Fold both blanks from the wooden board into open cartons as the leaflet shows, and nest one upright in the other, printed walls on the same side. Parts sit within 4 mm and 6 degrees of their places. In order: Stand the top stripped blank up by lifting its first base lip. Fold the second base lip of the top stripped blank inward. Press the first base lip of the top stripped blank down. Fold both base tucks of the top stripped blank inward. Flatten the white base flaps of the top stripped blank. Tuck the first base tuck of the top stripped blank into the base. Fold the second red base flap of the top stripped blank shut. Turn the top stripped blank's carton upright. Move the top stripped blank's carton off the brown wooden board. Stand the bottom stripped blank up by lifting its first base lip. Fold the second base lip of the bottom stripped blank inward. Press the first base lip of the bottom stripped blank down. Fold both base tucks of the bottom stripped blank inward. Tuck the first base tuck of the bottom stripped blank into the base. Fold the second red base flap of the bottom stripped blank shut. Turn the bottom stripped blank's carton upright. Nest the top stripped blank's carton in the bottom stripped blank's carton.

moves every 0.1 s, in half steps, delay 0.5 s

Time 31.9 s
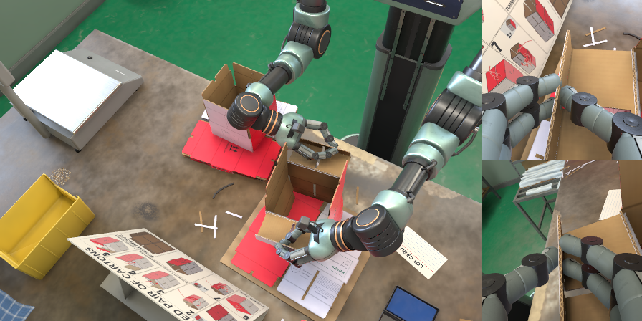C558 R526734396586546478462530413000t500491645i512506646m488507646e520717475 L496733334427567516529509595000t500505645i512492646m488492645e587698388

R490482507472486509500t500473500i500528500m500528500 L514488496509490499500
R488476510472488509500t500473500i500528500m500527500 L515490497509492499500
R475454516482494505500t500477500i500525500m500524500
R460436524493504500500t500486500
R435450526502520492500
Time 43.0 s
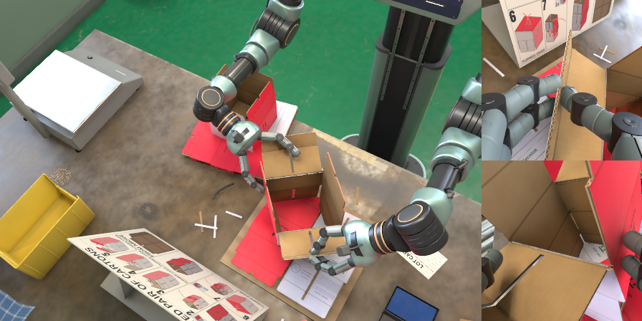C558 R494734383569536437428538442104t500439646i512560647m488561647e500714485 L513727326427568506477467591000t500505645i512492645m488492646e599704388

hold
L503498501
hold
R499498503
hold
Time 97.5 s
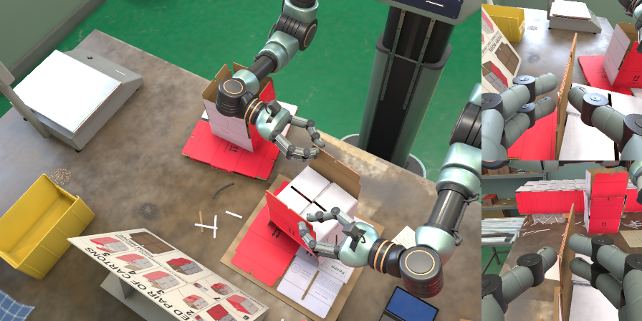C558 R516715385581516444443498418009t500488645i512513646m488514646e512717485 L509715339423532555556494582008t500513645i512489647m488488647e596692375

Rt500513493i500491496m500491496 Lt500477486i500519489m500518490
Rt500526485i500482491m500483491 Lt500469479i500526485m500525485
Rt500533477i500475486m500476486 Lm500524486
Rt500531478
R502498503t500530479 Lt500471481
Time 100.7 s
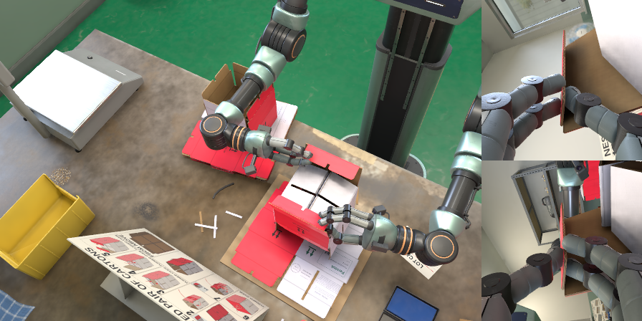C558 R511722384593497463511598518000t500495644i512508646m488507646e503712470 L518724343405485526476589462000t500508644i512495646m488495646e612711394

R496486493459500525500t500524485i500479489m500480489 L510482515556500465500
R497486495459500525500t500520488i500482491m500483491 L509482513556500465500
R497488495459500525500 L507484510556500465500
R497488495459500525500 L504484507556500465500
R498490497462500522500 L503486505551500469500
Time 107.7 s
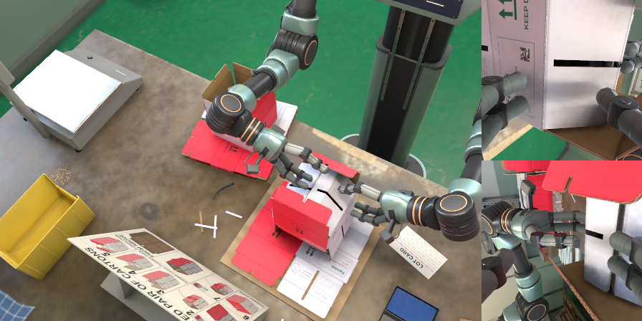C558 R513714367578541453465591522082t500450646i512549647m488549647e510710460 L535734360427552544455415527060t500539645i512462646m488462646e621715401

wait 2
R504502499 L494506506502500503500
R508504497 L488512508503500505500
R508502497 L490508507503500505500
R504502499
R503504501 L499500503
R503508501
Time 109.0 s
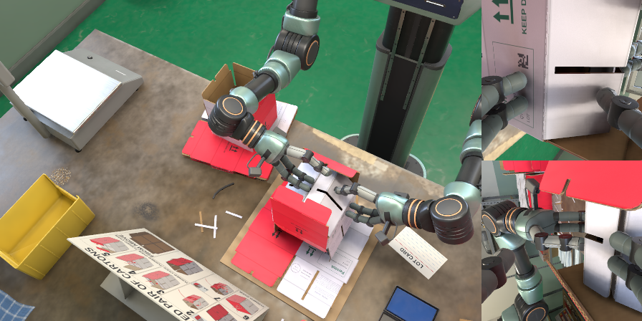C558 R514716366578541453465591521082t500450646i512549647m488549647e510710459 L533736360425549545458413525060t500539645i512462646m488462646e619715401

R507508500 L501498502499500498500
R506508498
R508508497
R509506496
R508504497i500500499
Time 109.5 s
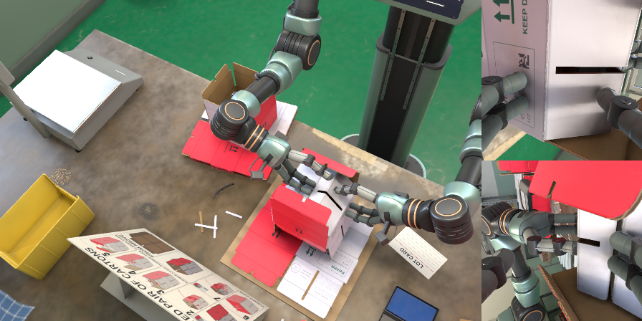C558 R515719366578541453465591521082t500450646i512549647m488549647e511710459 L533736360425549545458413525060t500539645i512462646m488462646e619715401

R506502498
Ri500501499
hold
hold
R500498500i500500501 L499500503495500496500
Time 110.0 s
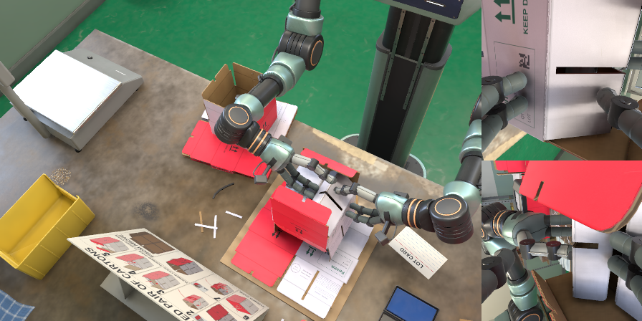C558 R517721365578541453465591522082t500450646i512549647m488549647e513710459 L533736360426550545457413525060t500539645i512462646m488462646e619715401

R499500496 L498502504493500493500
R501500497499500503500 L498502504495500492500t500500501
R502500499501500504500 L498502504495500489500
R504500499502500503500 L497502507493500490500
R504498499502500503500i500498500 L497504507495500492500t500498500
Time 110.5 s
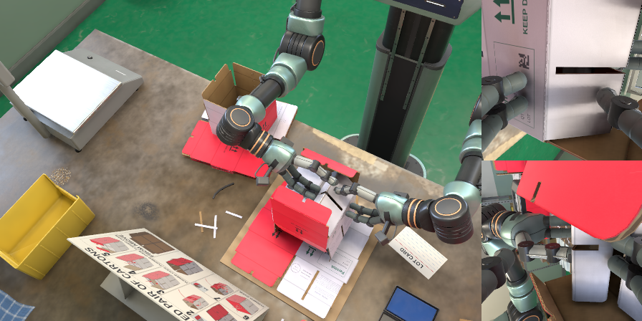C558 R517722364578541453465591522082t500450646i512549646m488549647e514710458 L533736360426550545457413525060t500539645i512462646m488462646e619715401

R504496502503498505500i500497500m500497500 L499506506495500492500
R502494503504498507500i500496500 L498506504495500492500t500496500
R499494503503498508500i500494500m500494500 L496508505496500491500t500495500
R498494504503498508500i500493500 L496510505495500489500t500494500
R494496506505498508500i500491500m500492500 L496514505493500490500t500493500
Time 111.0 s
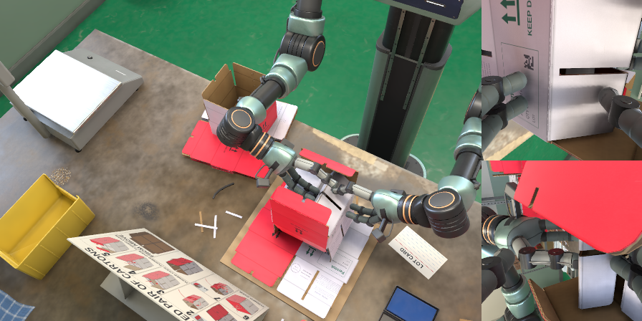C558 R517723363577544453463590522085t500450646i512551647m488551647e514710457 L532737361430558542450419530062t500541646i512462646m488462646e616715403

R491496508507496510500i500490500m500490500 L499516506495500492500t500491500
R491498508505498511500i500488500m500489500 L499518506496500491500
R494500509505498511500i500487500m500488500 L498520504496500491500t500489499
R499502506505498508500i500487500m500487500 L498518504t500489499
R502504503504496507500i500486500m500487500 L499516506t500491499
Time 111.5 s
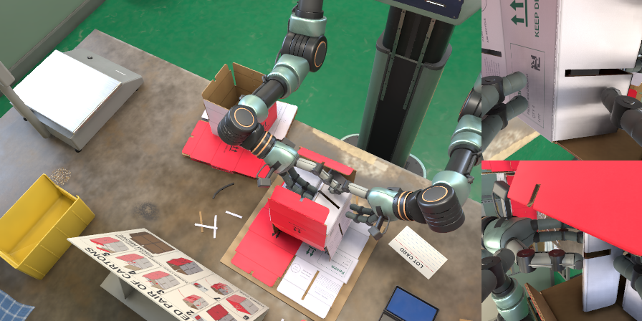C558 R517723363574551456456586525088t500450646i512554646m488554646e515709456 L531738361434564539445423533064t500544646i512462646m488462646e613715404

R504506502m500489500 L499512506t500496500
R504504502m500493500 L498506504499500498500t500498500
R496496508m500497500 L504494499t500504501i500502500
R485484514500500500500i500503501m500505501 L514482493t500506501
R479476516i500507501m500508501 L519474490t500506500
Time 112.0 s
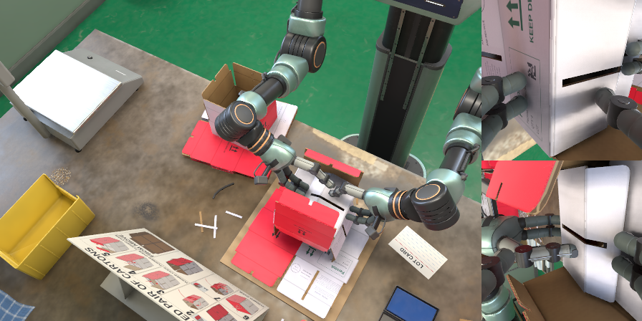C558 R514725365569560461447580529084t500450646i512550646m488550646e515708454 L531741361437568538442427536057t500536645i512461646m488462646e611715405

R483476514i500508500 L519474490t500503500
R491484508 L513484494t500502500
Ri500503500
hold
hold
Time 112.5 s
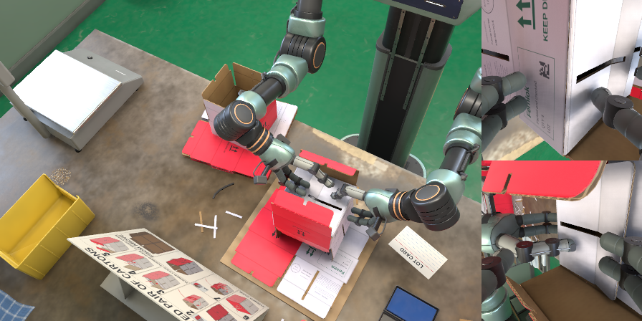C558 R513724367569562462445578529075t500449646i512541646m488541646e514708454 L533741361438569537441428536057t500536645i512462646m488462646e612715405

R483494507498496494500t500494500i500506500m500507500 L511498505507502510500
R466490510494494487500t500489500i500511500m500512500 L520498508512504518500
R455496508493494486500 L516498506513504523500
R451506506494496487500m500506499 L504496502512502521500
R451516506494500487500t500498499 L499498503513500520500
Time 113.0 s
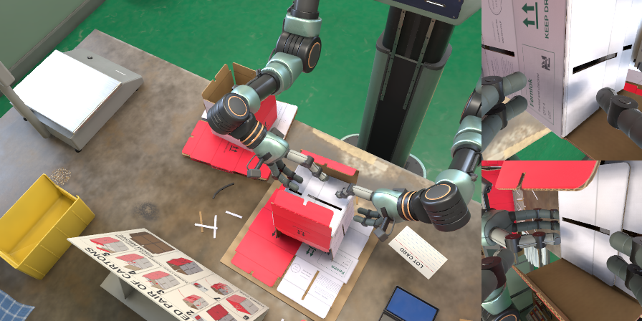C558 R510721368569562462445578529082t500449646i512549647m488548647e511708455 L535738359438569537441428536060t500539645i512462646m488462646e614714402

R456520505493502486500 L499496503514498522500
R469522504492504484500 L504494507514496525500
R486524500489506483500 L508492509515496526500
R497534492490508485500 L512494518515494523500
R500538486492508488500 L511496524513492520500
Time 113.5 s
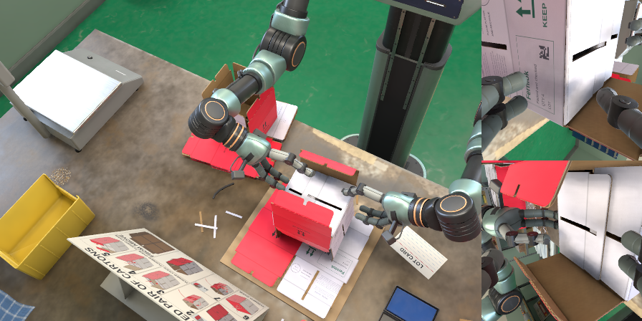C558 R501721369576554463452584524103t500439646i512559647m488559647e500705456 L538738360430555545454417530060t500539645i512462646m488462646e621715401

R504524488496504493500 L503498519509494513500
R507506493 L495498511
R508498497 L493498507
L494498506
R504498502 L498498504
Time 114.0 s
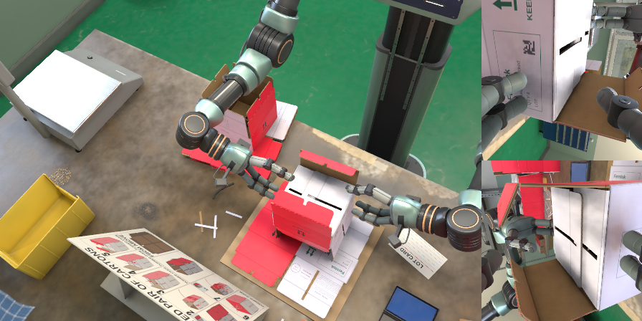C558 R494728369581538456466592518104t500439645i512560647m488560646e494704459 L538736362418532548472405516060t500539645i512462646m488462646e628715402

R504498502 L499498503
R505498504 L498498501
hold
R502498503 L498498501i500499500
R502498503
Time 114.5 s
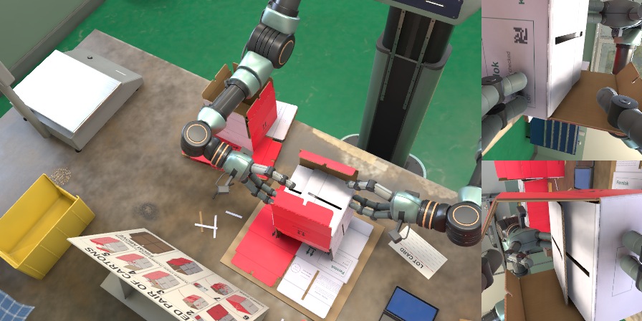C558 R495731366582535454470594517104t500439645i512560647m488560646e494703457 L538736365415525547478403512060t500539645i512462646m488462646e629716405

L500498500
R504498502 Li500500501
hold
hold
hold
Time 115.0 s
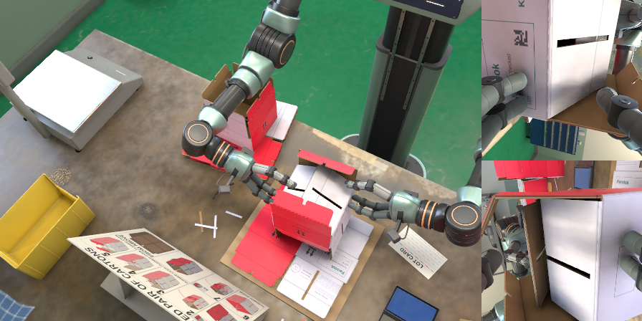C558 R495731366582535454469594517104t500439645i512560647m488560646e495704458 L537736364416526547478403512060t500539645i512462646m488462646e628716405

R491498508t500506500i500496500m500495500 L506498498
R483496514t500514500i500488500m500487500 L511498495
R490494514m500487500 L508496490498498497500i500500499
R503492512i500488500m500487500 L503494486497494495500
R508490512501500502500i500488500m500487500 L499492484497494495500
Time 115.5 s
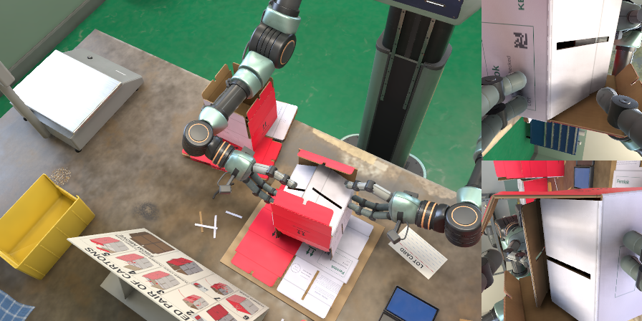C558 R496731367582535454469594517104t500439645i512560647m488560646e495704458 L537736364416526547477403512060t500539645i512462647m488462646e628716405

R508488512502498503500t500503500i500488500m500487500 L500492486497494495500
R505488508502498503500t500505500i500488500m500488500 L497492485496492493500
R503486505502498503500t500508500i500488500m500488500 L494494487496494493500
R502484503503498505500t500509500i500488500m500488500 L488494493498496497500
R499484503502498506500t500512500i500488500m500488500 L483494497498496497500
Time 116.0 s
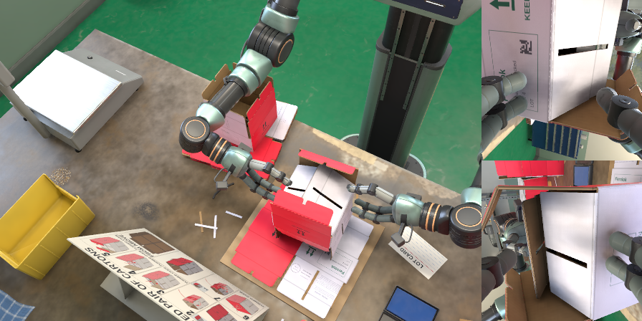C558 R494730369582535454469594517077t500452645i512547647m488545646e494704460 L538735361415528544475404513060t500539645i512462646m488462646e630716403

R502484503502498506500t500512500i500489500m500494500
R506486506503498505500t500512500i500495500m500495500
R510486508503500505500t500512500i500495500m500497500
R510490508t500503499i500496499m500497499
R512490507499500503500t500512496i500487496m500488497
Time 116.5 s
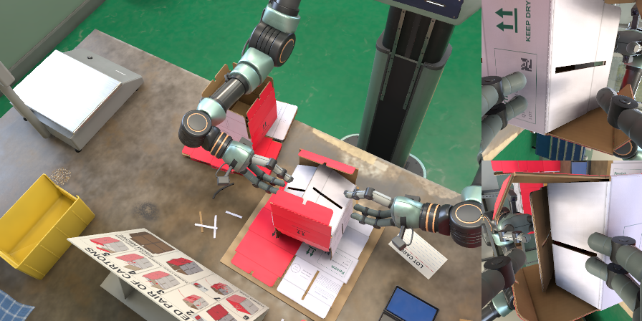C558 R495727370581540457465592519050t500461645i512529647m488527646e495705460 L536734357414534539469406514060t500539645i512462646m488462646e629715402

R513492508502500503500t500502500i500498500m500499500
R513492508t500512497i500493498m500493498
R513492506501500502500t500498502i500506502m500505502
R513494506t500498501
R514494507499500503500
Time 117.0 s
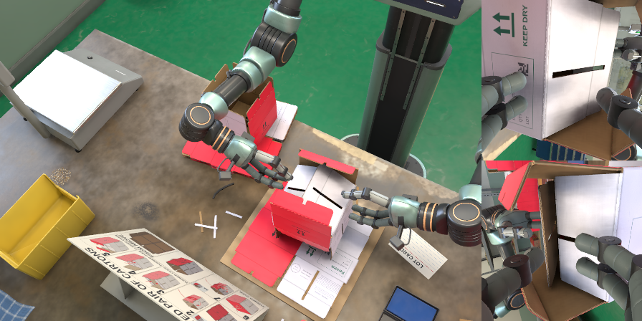C558 R496724372579544458461590521026t500476645i512519646m488519646e496706461 L535734357414535538469406514060t500539645i512462646m488462646e628715403

R516494506t500498501
R515494505501500502500
R514494503
R513494501501500502500
R514496500
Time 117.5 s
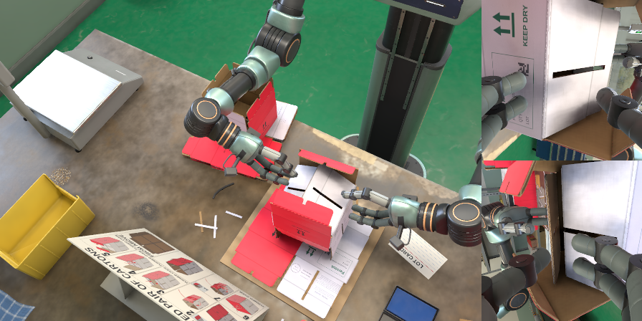C558 R500723373578546458459589522020t500481645i512518646m488518646e499708462 L535734357414535538469406514060t500539645i512462646m488462646e628715403

R514496500
R508498502501500502500
R504498502
hold
hold
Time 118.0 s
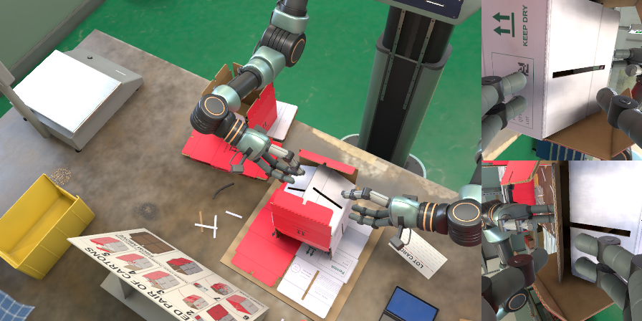C558 R503722373577548458458588523023t500479645i512519647m488519647e502709463 L535734357414535538469406514060t500539645i512462646m488462646e628715403

R516504495
R530512487501500504500 L501498502
R535516484503502505500 L503498501500502500500
R533514485502502503500
R522508493
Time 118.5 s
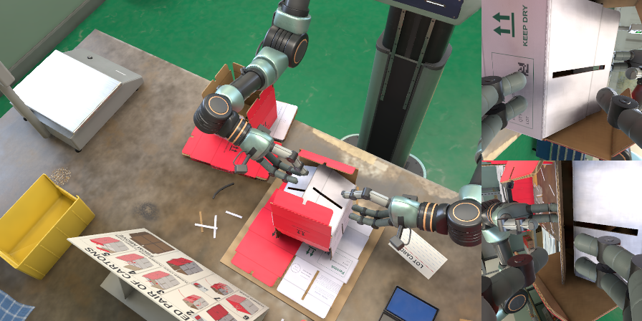C558 R505722373577549459457587523023t500479645i512519647m488519647e503709462 L535734357414535538469406514060t500539645i512462646m488462646e628715403

hold
R499498503
hold
Rt500504500i500496500m500495500
Rt500505500i500495500
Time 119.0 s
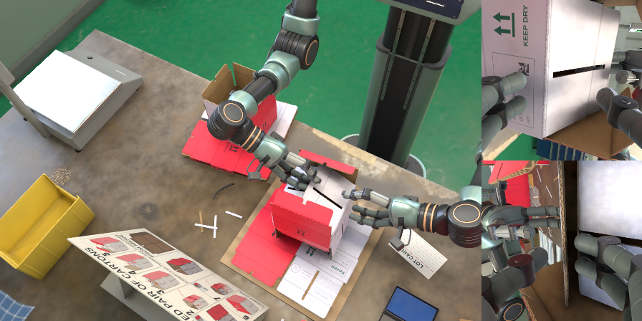C558 R512725369575551459455586525023t500480645i512519647m488519647e510710460 L535734357415534539469406514060t500539645i512462646m488462646e627715402

Ri500495500m500494500
Rt500505500i500495500m500494500
Rt500505500i500495500m500494500
Rt500505500i500495500m500494500
Rt500505500i500494500m500494500
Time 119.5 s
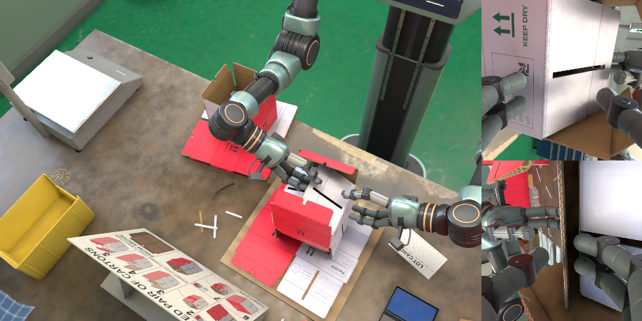C558 R512725369575551459455586525019t500481645i512518647m488517647e511710459 L535734357415535539469406515060t500539645i512462646m488462646e627715402

Rt500505500i500494500m500494500
Rt500505500m500498499
Rt500511495i500491496m500490495
Rt500523486i500482490m500480489
Rt500530478i500475484m500473484
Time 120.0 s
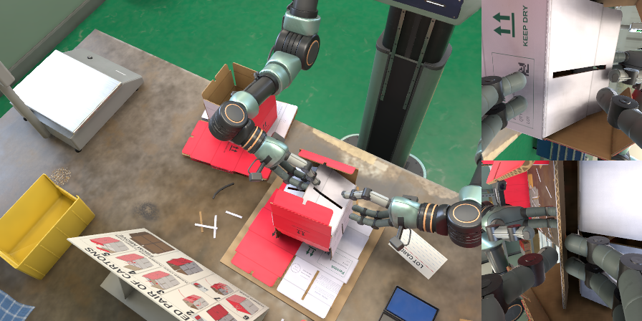C558 R512725369575551459455586525004t500489645i512510647m488509647e511710459 L535734357415535539469406515060t500539645i512462646m488462646e627715402

Ri500476485
Rt500529480i500475485m500473484
R501498502498500497500
R504494502493500486500
R506492501485500474500
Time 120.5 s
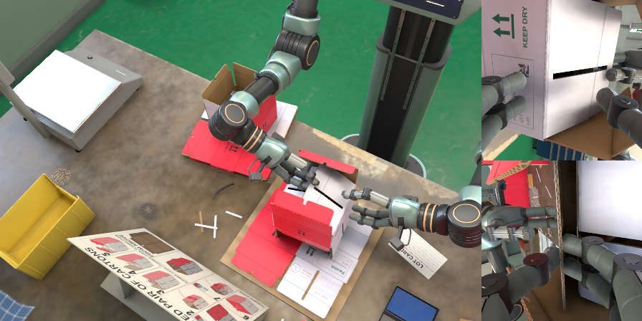C558 R512725369575551459455586525000t500493645i512506647m488506647e511710459 L535734357415535539469406515060t500539645i512462646m488462646e627715402

R506494498482500469500
R508494497482500469500
R511494498483500470500
R512498497483500470500
R513498494483502470500 L501498502
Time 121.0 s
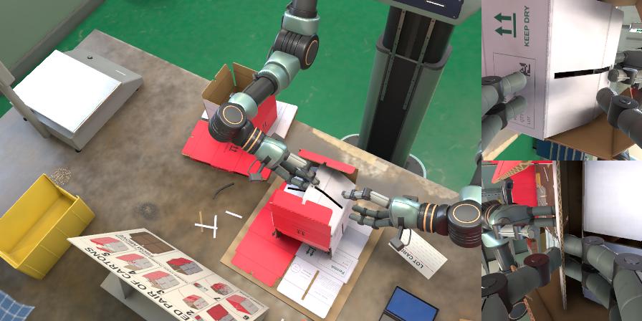C558 R513725369579544457461590522000t500493644i512506646m488506646e510710460 L535734357415535539469406514060t500539645i512462646m488462646e627715402

R514498493484502468500
R517500493484500468500
R516502495485500474500
hold
R504498502498500497500
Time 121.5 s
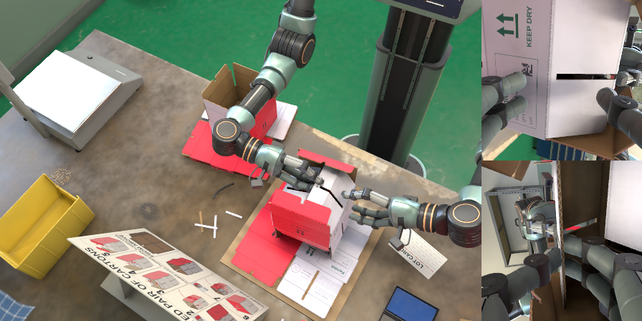C558 R516723367587512452489599506000t500493644i512506646m488506646e508711462 L535734357415535539469406515060t500539645i512462646m488462646e627715402

hold
hold
R503496501504500507500 L501498502
R504494499507500514500 L503498501499502498500
R506494501509500518500 L504500499
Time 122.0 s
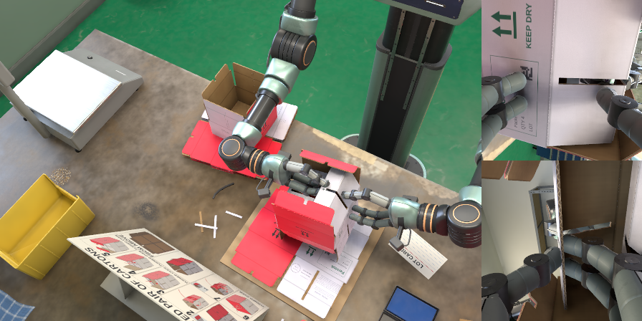C558 R519723365587488452510599495000t500494644i512506646m488506646e509710459 L535734357415535539469406514060t500539645i512462646m488462646e627715402

R504494502509500518500 L503500501499502498500
R504494502508500516500 L503498501499502498500
R504494499510500515500 L503498501499502498500
R504494499508500516500 L503500501499502498500
R504492499508500516500 L503500501499502498500
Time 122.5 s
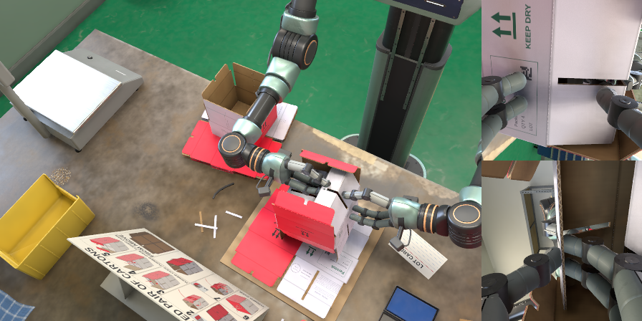C558 R519723365588496452504600498000t500494644i512506646m488506646e509710460 L536734357415535540468406515060t500539645i512462646m488462646e627715402

R506492501509502518500 L503500501499502498500
R506494501508502516500 L503500501499502498500
R504496502505500508500
hold
hold
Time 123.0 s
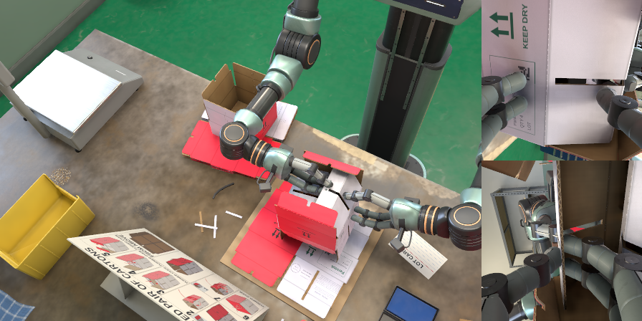C558 R520722365587514452488599507000t500494644i512506646m488506646e511711461 L536734356417537541467407516060t500539645i512462646m488462646e627715400

Rt500526484i500477487m500475486
Rt500512494i500489495m500488495
Rt500499500i500501500m500501500
Rt500498500i500502500m500502500
Rt500498500i500503500m500503500
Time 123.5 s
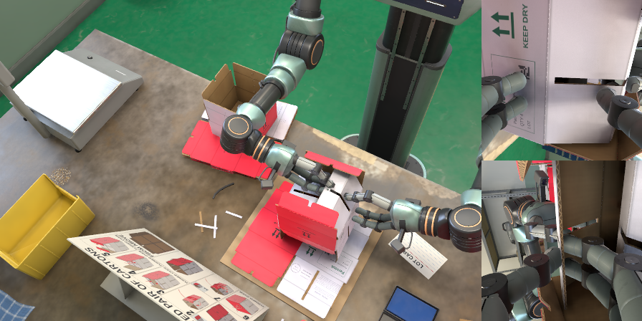C558 R521722365585524453479597512000t500494644i512506646m488506646e513711460 L537735356417537542467407517060t500539645i512462646m488462646e627714400

Rt500497500i500503500m500503500
Rt500492500i500508500m500509500
Rt500492500m500508500
Rt500495501
Rm500502500
hold
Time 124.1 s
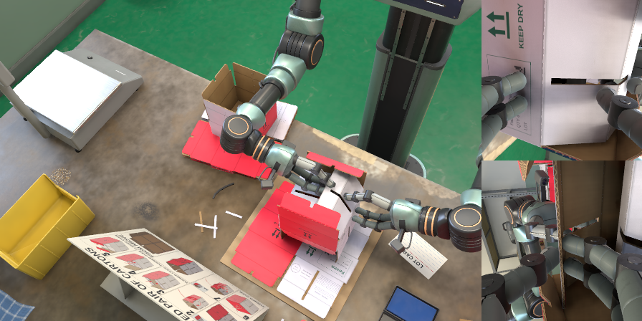C558 R521722365585524453479597512002t500490645i512509646m488509647e513711460 L537735356417537542467407517060t500539645i512462646m488462646e627714400

hold
hold
hold
R492490510t500492500i500508500m500508500 L499496503497500495500t500495500i500505500m500505500
R484484515498502501500t500483500i500517500m500516500 L499492503496500491500
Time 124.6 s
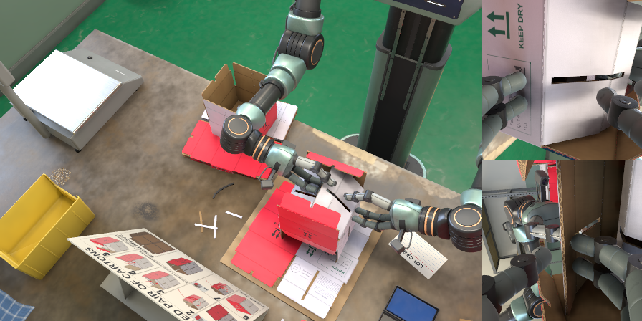C558 R521722365585524453479597512017t500482645i512516646m488517647e513711460 L537735356417538542467407517060t500539645i512462646m488462646e627714400

R477486520t500476500i500524500m500523500 L499492503495502489500t500495500m500505500
R473488520t500474500i500527500m500527500 L499492503493502490500t500497500
R475488516501500502500t500473500i500527500m500528500 L498492504493500490500t500488498i500509499m500509499
R480486513503500505500t500480499i500521499m500521499 L498492504495500492500t500496500i500503500m500503500
R491486508503498505500t500488499i500512499 Lt500502500i500500501m500499500
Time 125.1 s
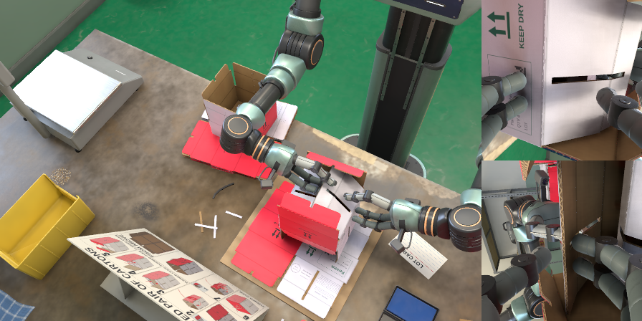C558 R520721365585524453479597512020t500481646i512518646m488518647e513711461 L537735356418539542465408518059t500538645i512463646m488463646e627714400

R499488503503498505500 L503498501499500498500i500497501
R503488501503498505500i500502500 L503498501
R504488502503498508500
R504490502503498508500m500501500
R504490502503500505500
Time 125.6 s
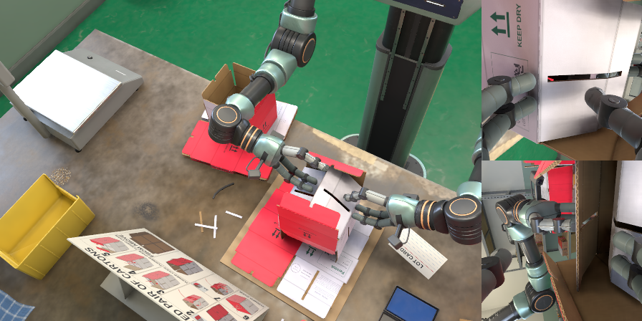C558 R514718369584526452477596513094t500444646i512555647m488555647e508712464 L536733356422549540457413523040t500528645i512471646m488471646e624714400

R503490501503500505500
R504490502503498505500
R504490502502498506500
R504490502502498506500
R506490501503498505500
